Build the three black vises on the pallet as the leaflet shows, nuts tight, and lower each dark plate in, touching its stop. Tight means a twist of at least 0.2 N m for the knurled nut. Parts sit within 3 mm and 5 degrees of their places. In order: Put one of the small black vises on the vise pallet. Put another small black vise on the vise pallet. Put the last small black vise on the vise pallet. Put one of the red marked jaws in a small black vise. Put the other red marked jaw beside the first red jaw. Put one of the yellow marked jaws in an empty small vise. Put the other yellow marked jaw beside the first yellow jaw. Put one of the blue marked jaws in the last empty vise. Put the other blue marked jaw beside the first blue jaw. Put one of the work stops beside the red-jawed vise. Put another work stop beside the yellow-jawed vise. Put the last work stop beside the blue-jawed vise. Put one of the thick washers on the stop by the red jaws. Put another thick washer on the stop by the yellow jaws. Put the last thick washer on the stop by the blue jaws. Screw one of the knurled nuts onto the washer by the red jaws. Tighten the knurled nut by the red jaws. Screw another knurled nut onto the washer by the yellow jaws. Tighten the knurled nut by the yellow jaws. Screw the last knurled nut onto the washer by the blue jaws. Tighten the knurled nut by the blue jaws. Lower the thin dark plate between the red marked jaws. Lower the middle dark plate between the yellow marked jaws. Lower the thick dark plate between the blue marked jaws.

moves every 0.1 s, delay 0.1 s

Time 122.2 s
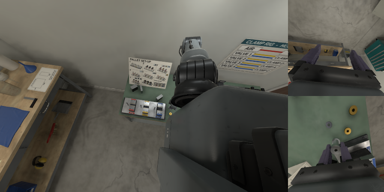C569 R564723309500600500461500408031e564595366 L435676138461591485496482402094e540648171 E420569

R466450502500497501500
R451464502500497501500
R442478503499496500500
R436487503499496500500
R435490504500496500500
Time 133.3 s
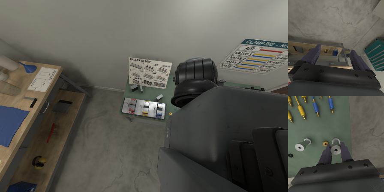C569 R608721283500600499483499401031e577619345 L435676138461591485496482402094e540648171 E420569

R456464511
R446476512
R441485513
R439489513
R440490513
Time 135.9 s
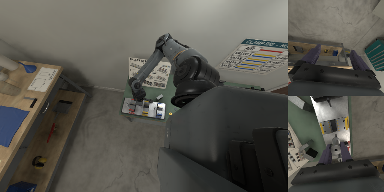C569 R491704311500600500484500401031e530603366 L435676138461591485496482402094e540648171 E420569

R500501500
R500503500
R500504500e498499500
R501504500
R500504500
R500505499
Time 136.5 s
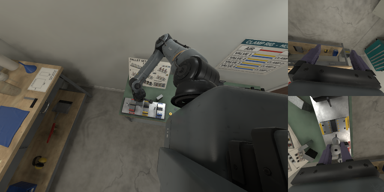C569 R491706311500600500484500401031e530603366 L435676138461591485496482402094e540648171 E420569

R500505500
hold
hold
hold
R500509500
R500519500
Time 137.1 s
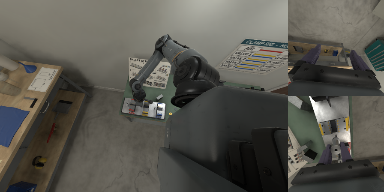C569 R491708311500600500484500401031e530604365 L435676138461591485496482402094e540648171 E420569

R500526500
R500529500
R500530500
R500527500
R500519500
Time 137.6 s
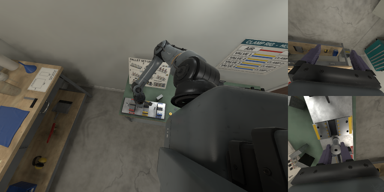C569 R491723311500600500484500401031e529612361 L435676138461591485496482402094e540648171 E420569

R500511500
R500505500
hold
hold
R500500500
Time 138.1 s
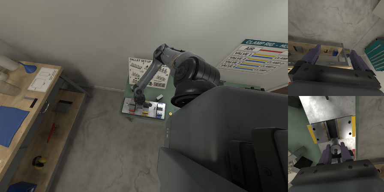C569 R491728311500600500484500401031e529613360 L435676138461591485496482402094e540648171 E420569

hold
hold
hold
R500500500500500500514
R500500500500500500509
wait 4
R500496500
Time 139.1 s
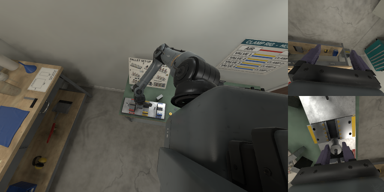C569 R491728311500600500484500401040e529613360 L435676138461591485496482402094e540648171 E420569

R500487500
R503475501
R513463501
R527462501
R546476502
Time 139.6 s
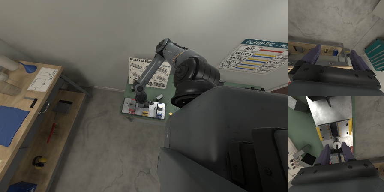C569 R497713311500600500484500401040e534605366 L435676138461591485496482402094e540648171 E420569

R560491502500500500504
R565500502
R565503503
R565503503
R564503503499500500500
